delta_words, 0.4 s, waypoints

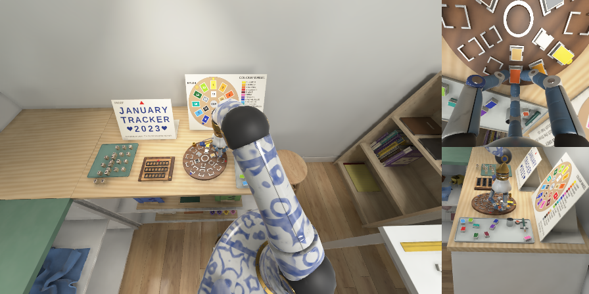R 0 713 465, 0 100 0, 9 0 100, 20, tips 0 -19 147, 16 9 146, -14 8 146. Base. Camera 745, 0 82 57, 100 0 0

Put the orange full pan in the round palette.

R up 7 open 7t500497500i504501500m497502500 B500500500
